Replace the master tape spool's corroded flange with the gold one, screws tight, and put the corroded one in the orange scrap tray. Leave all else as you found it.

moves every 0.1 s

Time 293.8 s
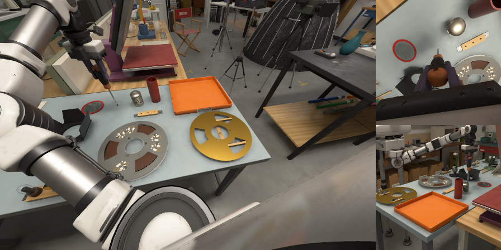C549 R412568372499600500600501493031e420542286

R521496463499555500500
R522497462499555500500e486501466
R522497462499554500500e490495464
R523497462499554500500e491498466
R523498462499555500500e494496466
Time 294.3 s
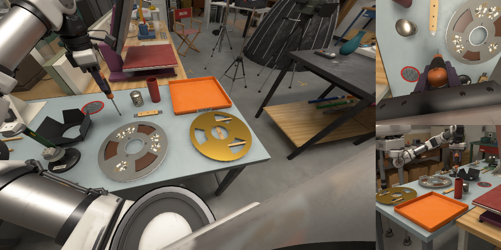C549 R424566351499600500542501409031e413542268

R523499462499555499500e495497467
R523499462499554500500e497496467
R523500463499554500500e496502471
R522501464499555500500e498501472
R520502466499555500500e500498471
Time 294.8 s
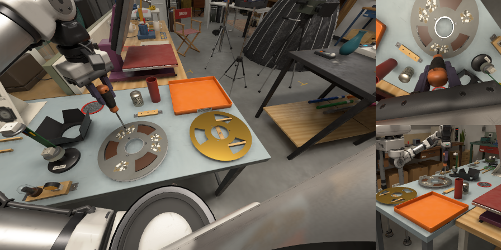C549 R435566332499600501449500414031e411541252

R519503468499555500500e499501475
R517506474499554500500e498505481
R513510481499550500500e497509487
R507508489499533500500e498506492
hold
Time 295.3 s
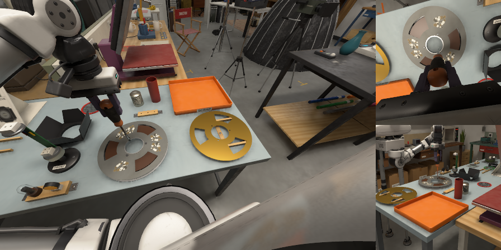C549 R443569320500600500402500482031e410543243

hold
hold
R496500506500500500500
R492501512
R490502515
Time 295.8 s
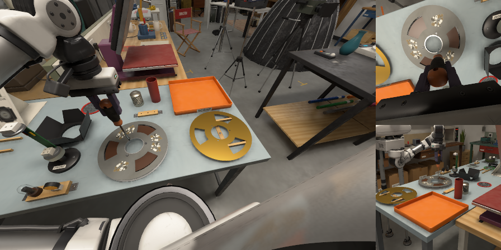C549 R441569322500600500401500484031e410544245

R491502514
R494502509
R497504503500499500500
R499507500500493500500
R500509500501484500500
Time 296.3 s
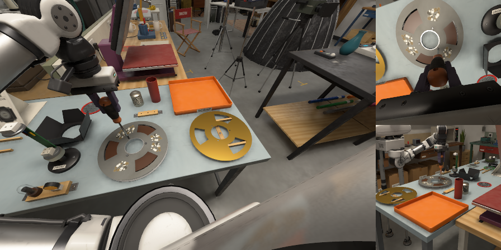C549 R439571326500600500402500480031e409545247

R500506500501468500500e506486489
R500505500500452500500e511476486
R500505500500443499500e509482489
R500505500500442499500e504493494
R500505500500442499500e500501498
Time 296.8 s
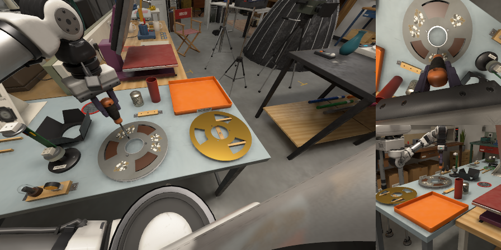C549 R438572326499600500446500416031e413537243

R500505500500441499500e497506500
R500505500500441499500e499502498
R500505500501441499500e500500497
R500505500501441499500e498504499
R501505500501442499500e496507500
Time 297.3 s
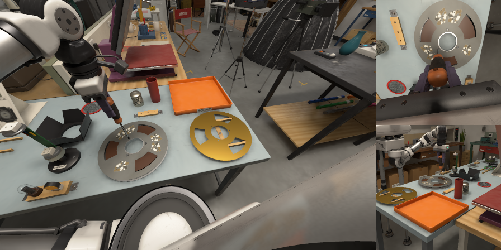C549 R438572326499600500544500410031e413537243

R501505500501442499500e499502498
R501505500501441499500e500501498
R501505501501441499500e498505499
R500505501501441499500e498505500
R500505501501442499500e499503500
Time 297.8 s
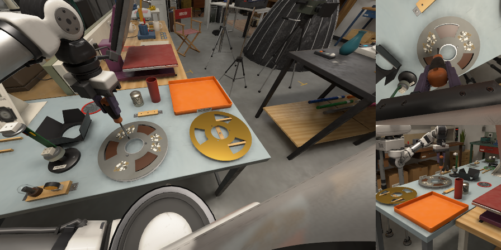C549 R439572325500600499600500491031e413537243

R500505501501441499500e499502499
R501505501501441500500e500501499
R501505502501441500500e499501499
R500505502501442500500e498504501
R500505502501442499500e499501499
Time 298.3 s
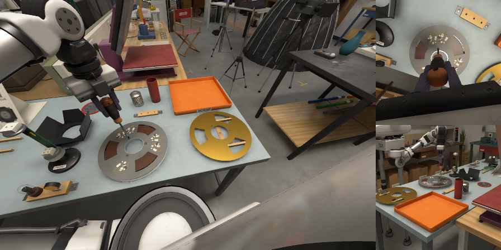C549 R439572325500600499567501575031e413537243

R500505501501441500500e500501498
R500505501501441500500e499503499
R499504501501441500500e497506501
R499504502500445499500e499502500
R499504501500464500500e501498498
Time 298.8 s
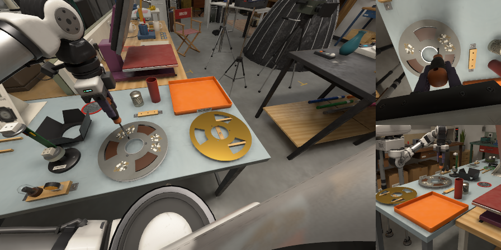C549 R439572326500600500463500593031e413537243

hold
hold
hold
R500498500500506500500
R500493500500516500500
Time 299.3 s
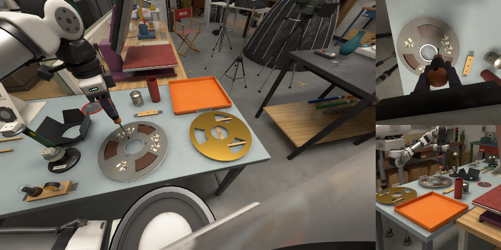C549 R439572326500600500452500587031e413536243

R500492500500533500500
R500496500500548500500
R500500500500556500500e492517508
R500500499500558501500e498505502
R500499498500558501500e500500499
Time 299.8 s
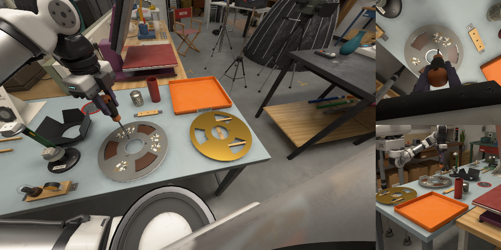C549 R439570326500600500532500595031e410542246

R500499499500558501500e500499499
R499500500500558500500e500500499
R499501500500558500500e500501500
R499500500500558500500e500501500
R499500500500558500500e501497498
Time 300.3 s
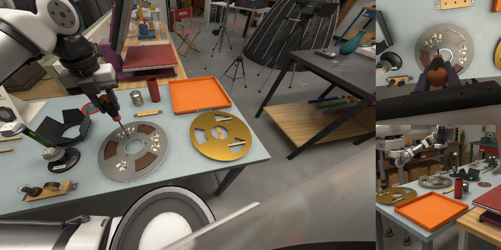C549 R439570325500600500598500522031e410543246

R499500500500558501500e500500500
R500500500500558501500e499502501
R500500500500558500500e500500499
R500500500499558500500e502495498
R499500500499558501500e500500501
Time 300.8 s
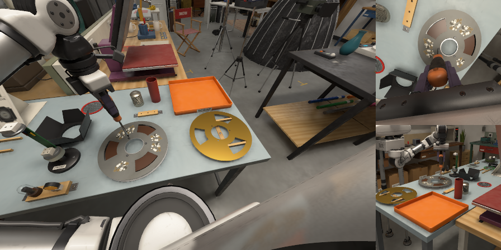C549 R439570325500600500569500428031e410542246

R500499501500558501500e500501502
R500499501500558500500e500499500
R500500500500558500500e499502501
R500500500500559500500e499502501
R500501501500559500500e501499500
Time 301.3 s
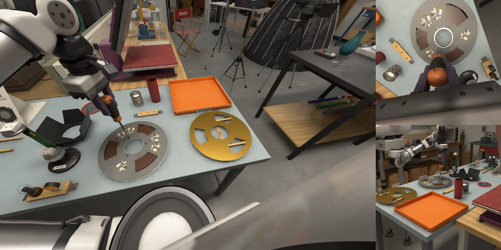C549 R439570326500600500474500403031e410543246

R500500501499558501500e501497500
R500500500500558501500e500500500
R501500501500558501500e500500500
R500501500500553500500e499503501
R500505500500529500500
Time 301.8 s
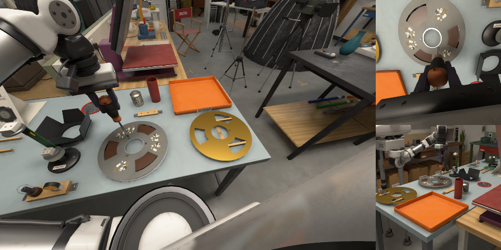C549 R439570326500600500404500470031e410543246

R500509500500499500500
R500507500500470500500
R500503500500452500500
R500502500500443500500e509482491
R500502500500441500500e505490495
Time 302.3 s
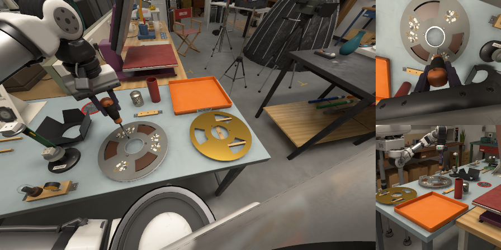C549 R438572326500600500430500429031e412538243

R500502500500441499500e501497498
R500502500500442499500e500500498
R500502499501442499500e499502498
R500502499501441499500e498505500
R500502500501441499500e500500498
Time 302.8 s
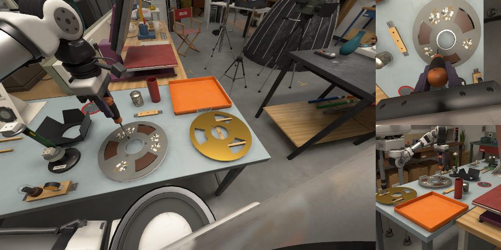C549 R438572325499600500525500403031e413537243

R501502500500441499500e501499499
R501502500501441499500e499502500
R501502500501442500500e497506501
R501502501501442499500e498504501
R501502501501441499500e499502500
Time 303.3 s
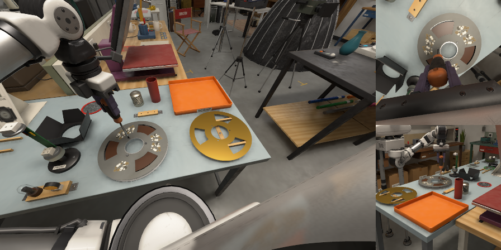C549 R439572325500600499596500471031e413537243

R501502501501441499500e500500499
R501502501501441500500e500500499
R501502501501441500500e500501499
R500502502501442500500e498504501
R500502502501442500500e500500499
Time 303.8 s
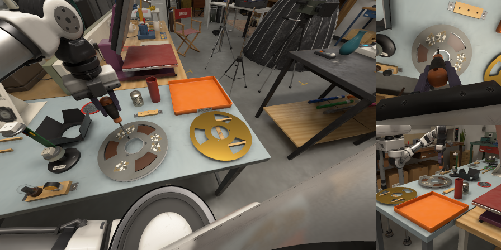C549 R439571325500600499574500567031e413537243

R500502502501441500500e501498498
R500502501501441500500e499502499
R500501501501441500500e498504501
R500501501501442500500e499502500
R500501501500445500500e499501501
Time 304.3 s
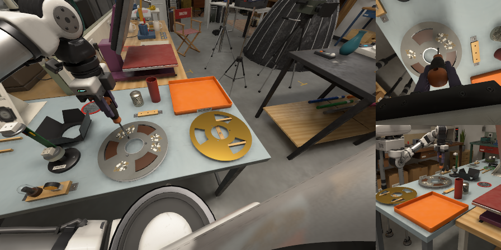C549 R439571326501600500480500598031e413537243

R500501501500464500500
R500501501500485500500
Re499503501
hold
hold
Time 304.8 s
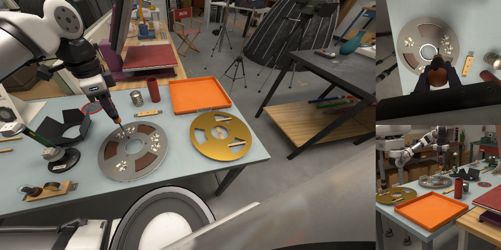C549 R439571326500600500450500587031e413537243

R500496500500508500500
R500493500500517500500
R500493500500533500500
R500497499500548501500e493514507
R500499499500556501500e494512506
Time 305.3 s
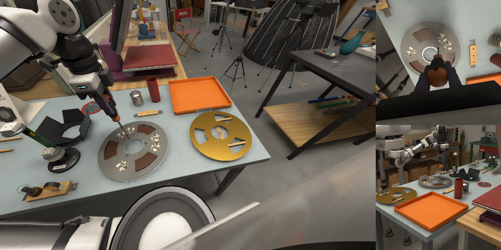C549 R439569326500600500491500600031e411541246

R500500499500558500500e498504502
R499500500500558500500e501499499
R499500500500558500500e501498498
R499499499500558501500e501499499
R500499499500558501500e501497498
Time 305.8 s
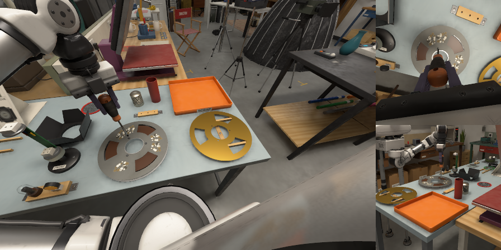C549 R439569325500600500580500559031e410542246

R500500500500558500500e500500500
R499500500500558500500e499502501
R499500500500558500500e500500500
R499500500500558501500e499502500
R500500500500559501500e499502502
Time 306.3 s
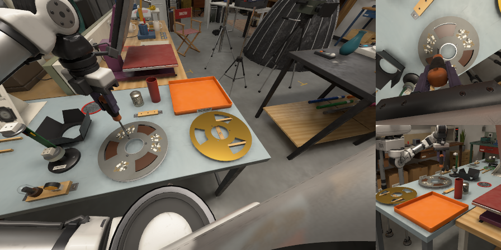C549 R439570325500600500593500462031e410543246

R500500500499559500500e501499500
R500500500499558500500e502495498
R499500501500558500500e500501501
R499499501500558501500e499501501
R500500501500558501500e501498500
